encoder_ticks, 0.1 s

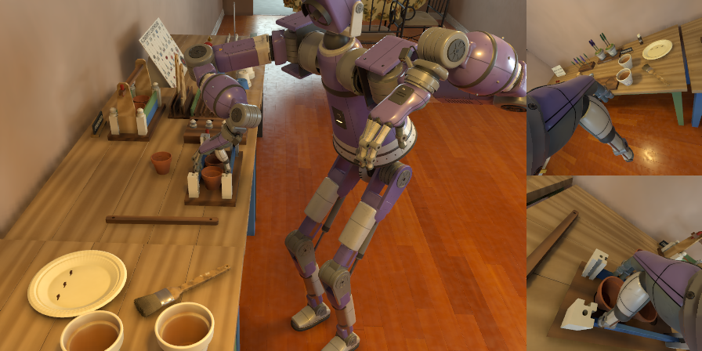R joints 106 34 -105 125 49 -106 141, 420 -132 873, -2 1 -100, 66 -75 -2, 84, tips 15 -1 124, 21 98 126, 4 98 126, -13 99 122. L joints 91 113 -35 115 106 -77 12, 342 442 1192, 0 0 -100, -100 0 0, 96, tips 15 12 123, 21 -106 124, 4 -106 125, -13 -107 122. Torso joints 432. Base. Camera 1021 1018 1663, -48 -70 -53, -83 56 1
3252,2439,849,3465,2605,836,3648,84,15,-1,124,21,98,126,4,98,126,-13,99,122,3082,3329,1650,3362,3257,1167,2181,96,15,12,123,21,-106,124,4,-106,125,-13,-107,122,432,0,0,2048

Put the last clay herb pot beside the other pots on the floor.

3298,2443,846,3476,2647,839,3647,85,15,-1,124,21,98,125,4,99,126,-13,99,122,3082,3330,1648,3362,3256,1168,2181,96,15,12,123,21,-106,124,4,-106,125,-13,-107,122,432,0,0,2048
